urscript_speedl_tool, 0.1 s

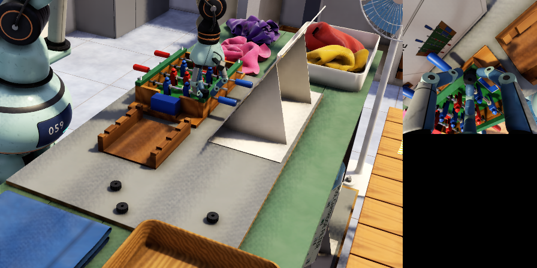R 49 622 1265, 0 100 0, -99 0 13, 30, tips 0 -23 146, 20 11 146, -20 12 146. Base. Camera 726, 3 52 85, 100 -6 0

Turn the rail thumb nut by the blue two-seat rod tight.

speedl(in_tool([0.000, 0.000, 0.000, 0.00, 0.00, 0.12]), a=5)
rq_move(215)
set_thumb([0.000, 0.000, 0.000])
set_index([0.000, 0.000, 0.000])
set_middle([0.000, 0.000, 0.000])
set_base([0.000, 0.000, 0.00])
